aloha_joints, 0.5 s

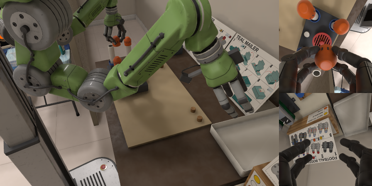R joints 39 -22 84 78 131 133 41, 447 -491 470, 44 -36 -82, 62 78 0, 60, tips 18 -38 147, 18 38 147, -18 38 147, -18 -38 147. L joints 14 -34 90 60 70 -159 66, 425 281 323, 0 -1 -100, -98 -19 0, 22, tips 20 19 145, 18 -19 145, -18 -19 145, -18 21 145. Torso joints 836. Base. Camera 64 -731 839, 33 69 -65, 88 -47 -6
[0.246, -0.597, 1.579, 1.053, 1.220, -2.768, 1.159, 0.17, 0.020, 0.019, 0.145, 0.018, -0.019, 0.145, -0.018, -0.019, 0.145, -0.018, 0.021, 0.145, 0.674, -0.390, 1.465, 1.363, 2.286, 2.317, 0.715, 0.48, 0.018, -0.038, 0.147, 0.018, 0.038, 0.147, -0.018, 0.038, 0.147, -0.018, -0.038, 0.147, 0.836, 0.000, 0.000, 0.000]

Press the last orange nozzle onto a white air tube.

[0.547, -0.296, 1.405, 0.884, 1.099, -2.644, 0.745, 0.06, 0.019, -0.008, 0.131, 0.019, 0.020, 0.122, -0.017, 0.020, 0.123, -0.017, -0.020, 0.121, 0.676, -0.384, 1.450, 1.376, 2.282, 2.324, 0.710, 0.48, 0.018, -0.038, 0.147, 0.018, 0.038, 0.147, -0.018, 0.038, 0.147, -0.018, -0.038, 0.147, 0.837, 0.000, 0.000, 0.000]
